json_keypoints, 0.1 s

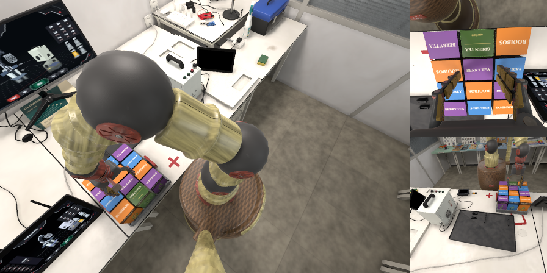R 398 208 199, 0 0 -100, 10 100 0, 91. Base. Camera 10 141 955, 23 -38 -89, -85 -53 0
{"arm": {"points": [397.1, 207.7, 318.5, 392.1, 152.2, 198.6, 403.1, 263.0, 198.5]}, "base": [0.0, 0.0, 0.000]}

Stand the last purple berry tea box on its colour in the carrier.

{"arm": {"points": [405.2, 206.2, 373.2, 398.0, 130.7, 253.3, 413.0, 281.2, 253.1]}, "base": [0.0, -0.1, 0.000]}
